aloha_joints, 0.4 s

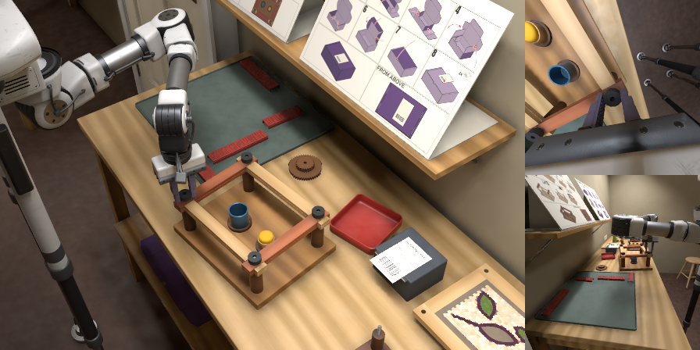R joints -10 96 84 133 81 90 -25, 426 -292 942, 0 0 -100, -99 15 0, 28. Torso joints 636. Base. Camera 49 -1279 2018, 37 61 -70, 83 -55 -4
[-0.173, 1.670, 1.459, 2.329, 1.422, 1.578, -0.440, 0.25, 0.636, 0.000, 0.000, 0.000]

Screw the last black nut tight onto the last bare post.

[-0.159, 1.608, 1.442, 2.327, 1.455, 1.636, 0.465, 0.15, 0.639, 0.000, 0.000, 0.000]
